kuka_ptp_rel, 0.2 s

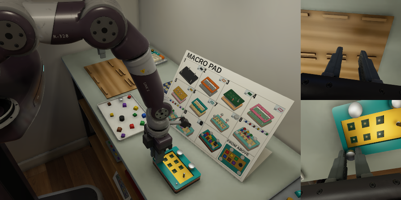R joints 3 53 27 81 0 19 163, 469 -207 46, -1 0 -100, 24 -97 0, 21. L joints 40 45 17 98 0 21 -31, 365 441 120, -1 -1 -100, -15 99 0, 36. Torso joints 865. Base. Camera 321 -674 683, 20 75 -63, 96 -27 -1

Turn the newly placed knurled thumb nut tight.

R: PTP_REL {A1 -0.02, A2 0.09, A3 -0.09, A4 -0.11, A5 -0.09, A6 0.25, A7 0.12}
R: GRIP(16.8)
